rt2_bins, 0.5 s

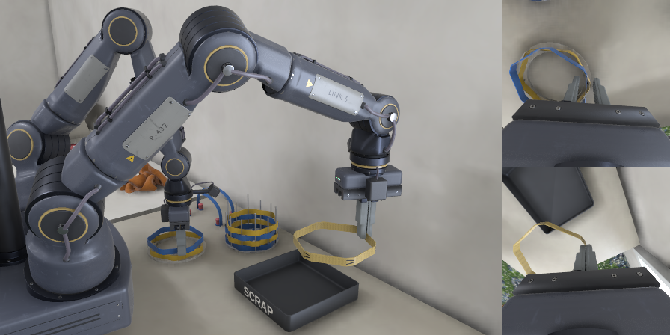R 548 -363 201, 0 0 -100, 94 -34 0, 0. L 341 52 38, 0 0 -100, -39 -92 0, 27. Base. Camera -23 -924 576, 48 82 -31, 86 -51 -1

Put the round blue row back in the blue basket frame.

0 128 128 128 128 128 128 255 128 128 128 128 128 128 255 128 128 128
